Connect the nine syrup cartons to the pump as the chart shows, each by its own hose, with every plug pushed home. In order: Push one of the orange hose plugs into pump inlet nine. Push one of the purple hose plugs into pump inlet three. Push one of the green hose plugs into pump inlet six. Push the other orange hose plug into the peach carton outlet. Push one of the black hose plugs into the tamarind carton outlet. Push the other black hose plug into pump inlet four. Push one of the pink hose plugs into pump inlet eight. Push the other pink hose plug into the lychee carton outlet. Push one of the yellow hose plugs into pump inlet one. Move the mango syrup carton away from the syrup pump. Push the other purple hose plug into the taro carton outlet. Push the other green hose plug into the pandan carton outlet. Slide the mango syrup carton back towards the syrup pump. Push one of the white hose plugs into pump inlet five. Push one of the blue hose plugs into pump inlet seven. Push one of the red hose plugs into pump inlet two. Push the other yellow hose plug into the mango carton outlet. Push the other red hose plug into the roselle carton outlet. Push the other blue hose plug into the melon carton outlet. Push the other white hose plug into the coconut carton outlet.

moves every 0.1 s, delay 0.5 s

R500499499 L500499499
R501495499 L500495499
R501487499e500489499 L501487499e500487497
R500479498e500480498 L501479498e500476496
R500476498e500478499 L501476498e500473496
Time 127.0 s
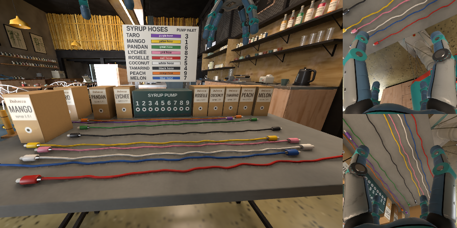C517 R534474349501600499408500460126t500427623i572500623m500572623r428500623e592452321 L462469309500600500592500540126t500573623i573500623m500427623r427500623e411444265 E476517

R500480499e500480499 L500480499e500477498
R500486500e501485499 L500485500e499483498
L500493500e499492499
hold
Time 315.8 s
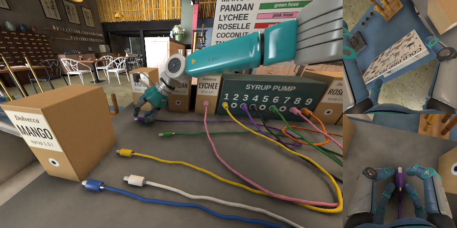C528 R468554355436576509557539572033t500477623i523500623m500523623r477500623e558492309 L391484299502587550600500495112t500563623i596500609m500438623r403500608e355443209 E491528

Rt500504500i497500500m500496500r500500502
Rt500505500i496500500m500495500r501500501
Rt500505500m500495500r502500501
Rt500505500i496500500m500500499r498500501
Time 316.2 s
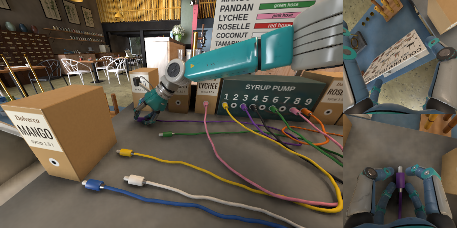C528 R468556355436576509557539572033t500477623i523500623m500523623r480500622e557494309 L391484299502587550600500495112t500563623i596500609m500438623r403500608e355443209 E491528

Rt500505500i496500500m500501499r497500501
Rt500505500i496500500
Rt500505500i496500500
Rt500505500i496500500
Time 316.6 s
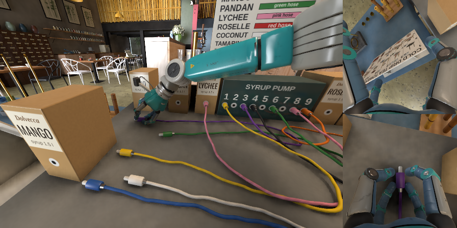C528 R468556355436576509557539572028t500480623i521500623m500521623r481500622e557494309 L391484299502587550600500495112t500563623i596500609m500438623r403500608e355443209 E491528

Rt500505500i496500500
Rt500505500i495500500m500501500
Rt500505500i495500500
Rt500500499i495500500
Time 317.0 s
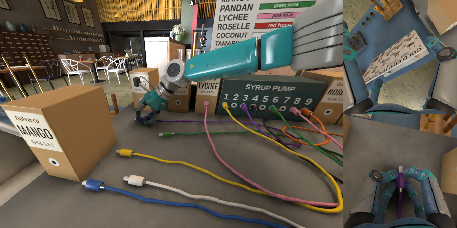C528 R468556355436576509557539572022t500487623i516500623m500522623r482500622e557494309 L391484299502587550600500495112t500563623i596500609m500438623r403500608e355443209 E491528

Rt500506496i492500496m500491497r507500498
Rt500507496i492500495r508500497
R501500499t500506497i492500495r507500497
R501497499m500494498r505500498
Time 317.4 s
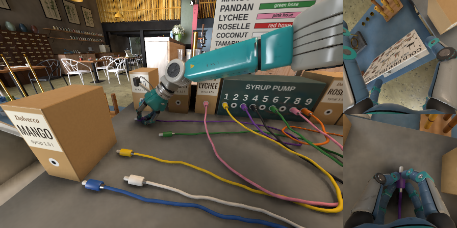C528 R468556355436576509557539572017t500492624i512500623m500522623r482500622e557494309 L391484299502587550600500495112t500563623i596500609m500438623r403500608e355443209 E491528

R501492499m500493498
R501485499t500506497i492500495m500491496r506500497
R501479500t500506497i491500495m500490496r508500497
R500474499t500507496i490500494m500488495r509500496
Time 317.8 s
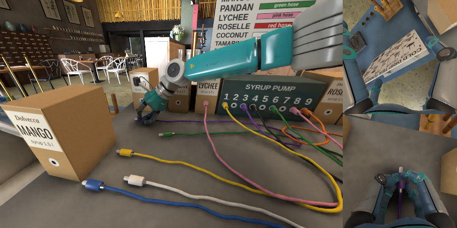C528 R468556355436576509557539572013t500494622i510500623m500521622r483500622e557494309 L391484299502587550600500495112t500563623i596500609m500438623r403500608e355443209 E491528

R500473499t500508496i489500494m500487495r510500496
R500482499t500508495i488500493m500486494r511500495
R500492499t500509494i487500492m500485493r512500494
Ri486500491m500484492r513500493
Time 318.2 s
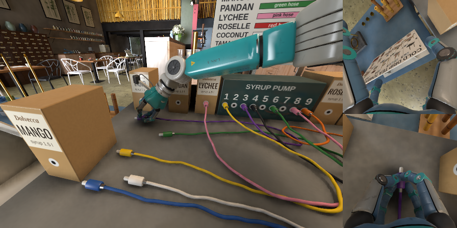C528 R468552355436576509557539572012t500495622i508500622m500520622r484500622e559490310 L391484299503587550600500495112t500563623i596500609m500438623r403500608e355443209 E491528

Rt500510493i485500490m500482491r514500492
Rt500510493i484500489m500481490
Rt500511493i483500489m501480490r515500492
Rt500512493i482500488m501479489r516500491
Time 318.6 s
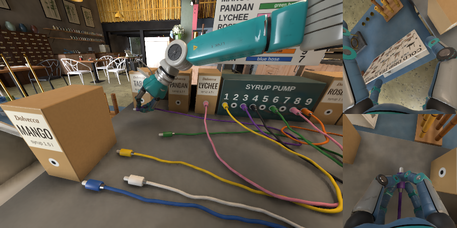C528 R468544355436576509557539572011t500496622i508500621m500520622r485500622e560486311 L391484299503587550600500495112t500563623i596500609m500438623r403500608e355443209 E491528

Rt500512492i481500487m501478488r517500490
Rt500513491i480500486m501477487r519500489
Rt500514490i479500485m501476486r519501488
Ri478500484m501475485r520501487
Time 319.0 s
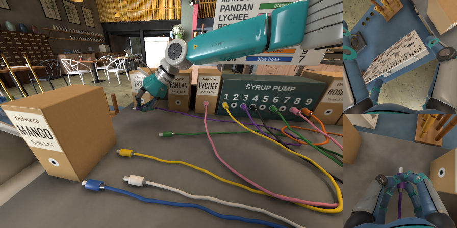C528 R468544355436576509557539572009t500497621i507500621m500520622r485500621e560486311 L391484299502587550600500495112t500563623i596500609m500438623r403500608e355443209 E491528

Rt500515489i477500483m501474484r521501487
Rt500515488i476500481m501473483r522501485
Rt500516487i475500480m501472482r523501484 Lt500501500i499500501m500499500r502500501
Ri474500479m501471481r524501483 Lt500503501i493500506m500496501r508500506
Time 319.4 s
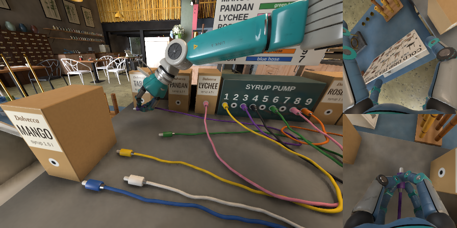C528 R468544355436576509557539572009t500498621i507500621m500520622r486500621e560486311 L391484299502587550600500495112t500563623i596500609m500438623r403500608e355443209 E491528

Rt500516488m501471481r525501483 Lt500507501i485500511m500493501r515500511
Rm501471481r525501483 Lt500508500i480500513m500492500r519500512
Rm501471481r525501483 Lt500506499i483500509r517500509
Rm501471481r525501483 Li489500505
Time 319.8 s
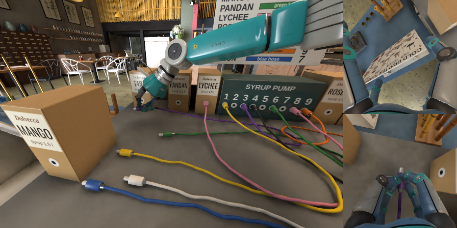C528 R468544355436576509557539572008t500498620i507500621m500519622r486500621e560486311 L391484299502587550600500495112t500563623i596500609m500438623r403500608e355443209 E491528

Rm501471481r525501483 Lm500499500
Rm501471481r525501483
Rm501471481r525501483 Lt500499500i498500500m500501500r502500500
R500496500499503501500m501471481r525501483 L505499505500500499500t500490500i490500500m500510500r510500500
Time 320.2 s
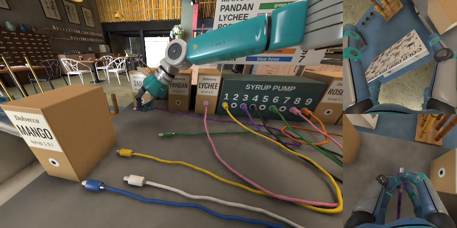C528 R468544355436576509557539572007t500499620i507500621m500519622r486500621e560486311 L391484299502587550600500495126t500571624i580500620m500429623r420500620e355443209 E491528

R500493500498507502500m501471481r525501483e503491502 L512501514501500497500t500487500i488500500m500512500r513500500
R499490499497511503500m502471481r525501483 L520503523502500496500t500489500i488500500m500511500r512500500
R499487499496514504500m502471481r525501483 L526503530502501494500t500493500i488500500m500511500r512500500
R499486499496516504500m502471481r525501483 L530501534502501493500t500494500i488500500m500511500r512500500
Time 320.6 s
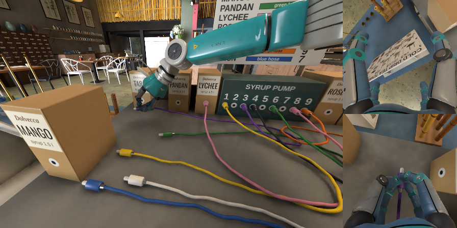C528 R468544355436576509557539572007t500499620i507500621m500519622r486500621e560486311 L391484299502587550600500495126t500573623i573500623m500427623r427500623e355443209 E491528

R499486500496516504500m502471481r525502483 L531500535503501493500t500495500i488500500m500511500r512500500
R499486500495516505500m502471481r524502483 L531499535503500493500t500495500i488500500m500511500r512500500
R498486499495516505500m502471481r524502483 L530498535503500493500t500494500i488500500m500511500r512500500
R498486498495516505500m502471481r524502483 L531498535503501493500t500492500i488500500m500512500r512500500e515498537
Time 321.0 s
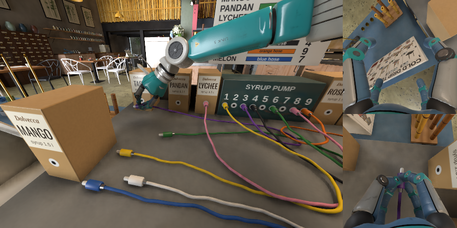C528 R468541355435574516566545561006t500499620i507500621m500519622r486500621e563481312 L399486309508585551600494494103t500558623i557500623m500442623r443500623e355442220 E491528

R499486498495516504500m502471481r524502483 L531498535503501493500t500491500i488500500m500512500r512500500
R499486499495517504500m502471481r524502483 L531497535503501493500t500491500i488500500m500512500r512500500
R499486500495517504500m502471481r524502483 L530498535502501493500t500489500i488500500m500513500r512500500
R498486500495517505500m502471481r524502483e499498500 L530499535502500493500t500488500i488500500m500513500r512500500
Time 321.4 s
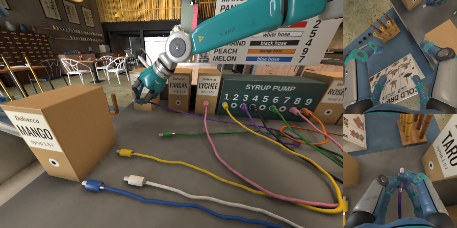C528 R467535356435571527575553540006t500499620i507500621m500519622r486500621e563472312 L413486325517582554598484493082t500552623i543500623m500455623r457500623e360441238 E491528

R498486499495517505500m502471481r524502483e499500500 L531498535503500493500t500488500i494500500m500506500r505500500
R497487500496516505500m502471481r524502483e498504500 L531497535503500493500t500488500i494500500m500506500r505500500
R495492501496516505500m502471481r524502483e494507500 L530499535503501493500t500490500i498500500m500502500r501500500
R493497503497517506500m502471481r524502483e489511500 L530499536502501493500t500492497i484500494m500516494r516500494
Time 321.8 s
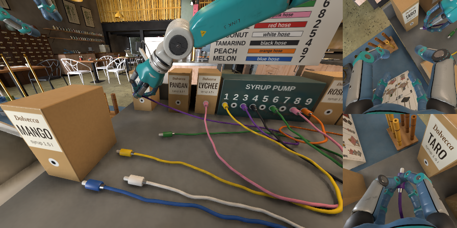C528 R466531356438569537578559520006t500500619i507500621m500519622r486500621e563467312 L425486339526579556596475491060t500542623i531500623m500468624r470500623e365441250 E491528

R493502503499517506500m502471481r524502483 L530499535502500493500t500496500i499500500m500503500r502500500
R495506502500517506500m502471481r524502483 L531501534503500493500t500493497i491500496m500510496r509500496
R497509501500518507500m503471481r524502483 L530507534503501493500t500485493i482500489m500518489r517500489
R497511500501518507500m503471481r524502483 L527515532503501492500t500499500i499500500m500500499r501500500
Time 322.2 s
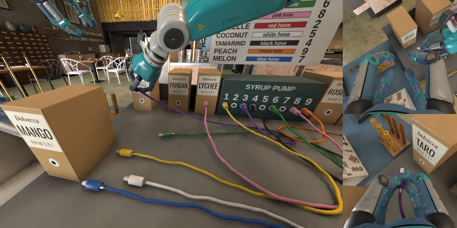C528 R465525357444568548575566494006t500500619i507500621m500519622r486500621e562468313 L441486357535573559593464490034t500525623i521500624m500478624r478500623e378446268 E491528

R497512499501517507500m503471481r524503483 L523526527503500492500t500505504i511500505m500489505r490500505
R498512499501517506500m503471481r524503483 L518532521502500492500t500508505r487500506
R498512499501518506500m503471481r524503483 L514535516502500493500
R497512500501518507500m503471481r524503483e481516493 L510531511502500495500m500497501
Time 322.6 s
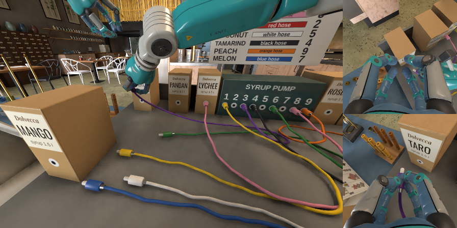C528 R463528359451564560566572478006t500500619i507500621m500519622r486500621e558474312 L453487371542568560589455488017t500518621i513500620m500487621r487500620e388450277 E491528

R497512500501517507500m503471481r524503483e477507494 L506523506502500497500
R499512502501516506500m503471481r524503483e478502494 L504516503501500498500
R499513505501514505500m503471481r524503483e478502493 L502513501
R501516511501509503500m503471481r524503483e481500494 L501512500
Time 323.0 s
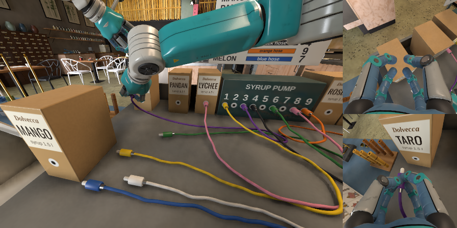C528 R462534359464558573548579461005t500500619i507500621m500519622r486500621e551486310 L463501383551560562582445486025t500519623i519500623m500481623r482500623e401466286 E491528

R503517517500504501500m503471481r524503483e485496496 L500512499
R503511515m503471481r524503483e490496497 L500509499
R501503506t500516487i472500477m503469479r526503481e495498499
Rt500514489i474500479m503471481r524503483 L500504499
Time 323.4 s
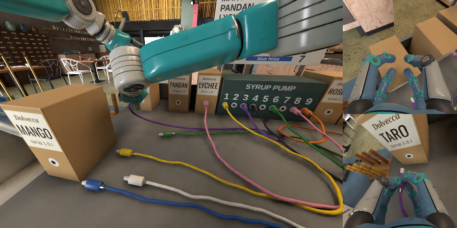C528 R462539361476554581532583454005t500500619i507500621m500519622r486500621e544488308 L465509385553558562580442485026t500520623i520500623m500480623r480500623e404472287 E491528

Rm503471481r524503483
Rm503471481r524503483 Lr499500501
Rm503471481r524503483 Lm500498500
Rm503471481r524503483 Lr498500501
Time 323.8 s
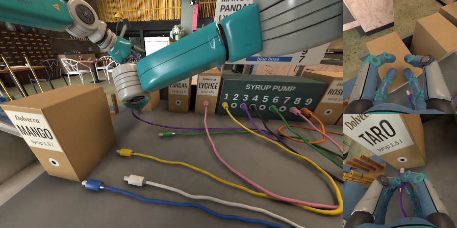C528 R463545367480553582528584453005t500500619i507500621m500519622r486500621e537487306 L465513386553557563580442485025t500520623i520500623m500481623r481500623e404475288 E491528

Rm503471481r524503483 Lm500497501
R501498504502499500500m504471481r524503483
R502498508503498500500m504471481r524503483e501497500 Lm500496501
R503498510502498500500m504471481r524504483e498494501 Lm500496501
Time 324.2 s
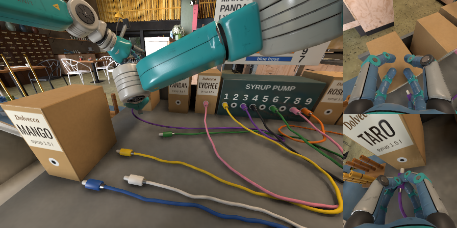C528 R463545367480554582528583452005t500500619i507500621m500519622r486500621e537487306 L465513386553557563580442485024t500520623i520500623m500482623r481500623e404475288 E491528

R502497509502499500500m504471481r524504483e498493500 Lr497500501
R501498508m504471481r524504483
R501498507m504471481r525504483 Lm500495502
R502499508m504471481r525504483
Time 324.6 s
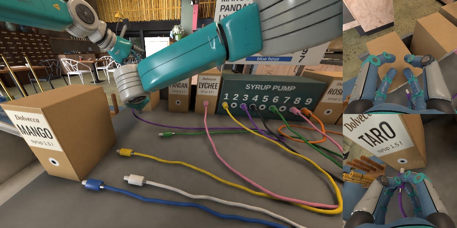C528 R463545368479552583529584455005t500500619i507500621m500519622r486500621e537487306 L465513386553557562580442485024t500520623i520500623m500482623r481500623e404475288 E491528

R502499509m504471481r525504483 Lr496500501
R503498511t500517486i471500475m504468477r528504479 Lm500495502
R504498511t500519483i468500470m503465473r531503475
R504498511t500521481i465500466m503462469r533503471
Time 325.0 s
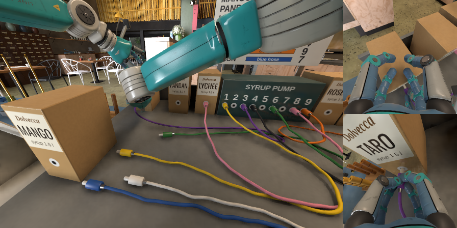C528 R464545372478550584529585457005t500500619i507500621m500519622r486500621e537485306 L465513386553557562580442485024t500520623i520500623m500482622r481500623e404475288 E491528

Rr534500470 Lm500495501
Ri466500466 Lm500494501
hold
Rt500520481m500462470r533500470 Lr496500502
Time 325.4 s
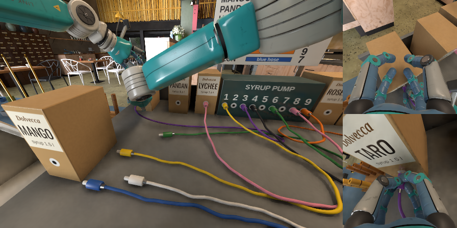C527 R464545374477551583529585456005t500501619i507500621m500519622r486500621e536486306 L465513386553557563580442485025t500520623i520500623m500481623r481500623e404475288 E491528

R503499504t500513488i473500476m500467478r528500478
R502499503t500496499i492500494m500482493r512500494
R502499501t500482504i509500501m500497500r497500501
R501499500t500480505i512500502m500500501r494500502
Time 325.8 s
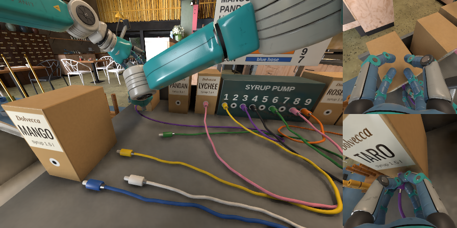C527 R464545375477551583529585456005t500501619i507500621m500520622r487500621e536486306 L465513386553557563580442485025t500520623i520500623m500481623r481500623e404475288 E491528

R500499500m500499501r494500502 Lm500493501r495500501
R499499498i506500502r495500502
R499499496i504500502 L500501499
R498498493i503500502m500498500r499500500 L500498499
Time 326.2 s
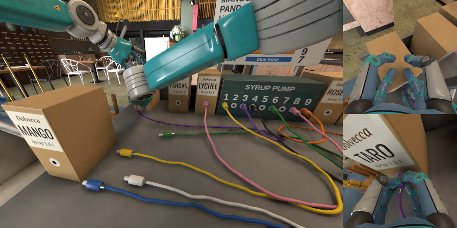C527 R464545375477551583529585456008t500499618i508500621m500520622r486500621e536486306 L465513386553557563580442485025t500520623i520500623m500481623r481500623e404475288 E491528

R496496487i502500501m500498500r501500500 L499492499m500493502
R496492482 L499485499
R496485477i500500499m500498499 L500478499m500500501r501500500
R496480475m500499499 L501476499m500504499r503500499
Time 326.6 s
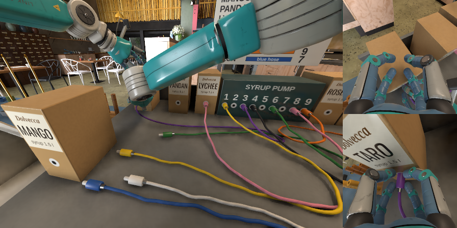C528 R464545374478550584529585456026t500481623i517500622m500521624r480500624e536486306 L465513386553557563580442485025t500520623i520500623m500481623r480500623e404475288 E491528

R497486482m500500499 L500482499m500505499
R499494493m500501500 Lm500504499
L500498499
Lr501500500
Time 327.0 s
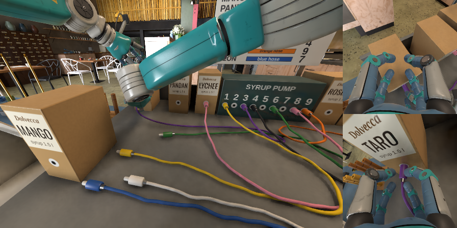C528 R463543368478550584529585456025t500480623i520500624m500519624r480500624e537485306 L465509385553558562580442485032t500520623i520500623m500475624r476500624e404473287 E491528

R500497499500499500500t500497500i504500500m500504500r497500499
R502489495500495498500t500496500
R505479491499491497500t500497500r497500500e516478508
R508469488499487496500m500502500e524466509
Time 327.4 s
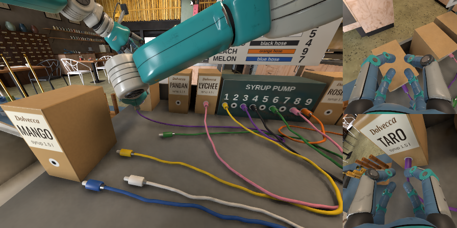C528 R462539362478550584529585456025t500480623i519500623m500519623r480500624e538481307 L465504385553558562580442485027t500520623i520500623m500479624r479500623e404470287 E491528

R510462485499484495500
R510459484499482494500
R510460484499482494500
R510459485499482494500e528458497
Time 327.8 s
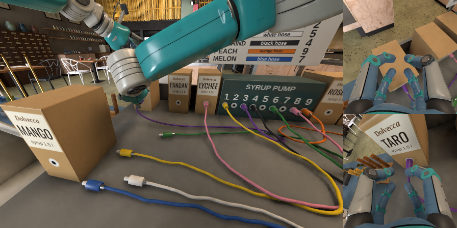C528 R463534361473551582534584458032t500477623i523500623m500522623r478500623e542476309 L465504385553558562580442485026t500520623i520500623m500480623r480500623e404469287 E491528

R510459485499482494500e527456493
R510459484499482494500e525459490
R510460484499482494500e524460487
R513464482499482495500e523463485
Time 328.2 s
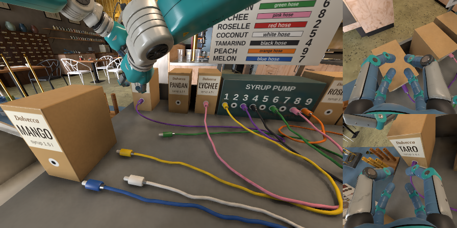C528 R466520355460555573549581466033t500477623i523500623m500523623r477500623e552463311 L465504385553558562580442485026t500520623i520500623m500480623r480500623e403469287 E491528

R516471479499482495500e524465483
R522483476500482494500
R528492474501482494500
R532501478502482494500
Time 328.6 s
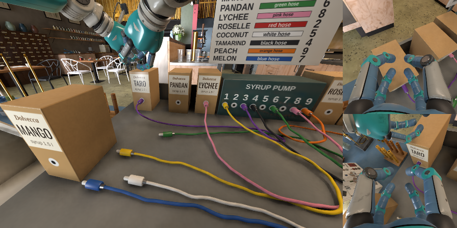C528 R471501347445561558564574483033t500477623i523500623m500523623r477500623e566440307 L465504385553558562580442485026t500520623i520500623m500480623r480500623e404469287 E491528

R533507485503482495500e523485484
R527518492503482495500e516497493
R518530498504482496500e513517506
R513539501505482496500e512532515
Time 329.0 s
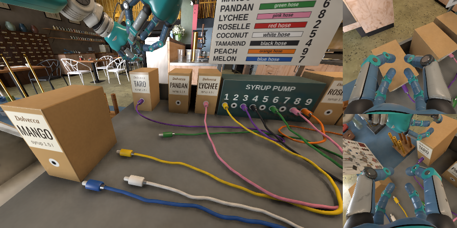C528 R478493339438565543572569499033t500477623i523500623m500523623r477500623e575430302 L465504385553557562580442485026t500520623i520500623m500480623r480500623e404470287 E491528

R512541501505482496500e516543517
R512539501505481496500e518552516
R512540500505481496500e519554512
R512540500505482496500
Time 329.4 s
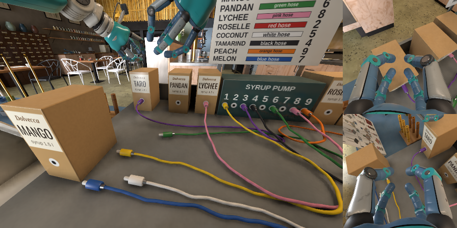C528 R491501333432569527574563524033t500477623i523500623m500523623r477500623e587428298 L465504385553557562580442485026t500520623i520500623m500480623r480500623e404470288 E491528

R511540501505482496500
R511540500506482496500
R511539500506482496500
R509534500504484497500
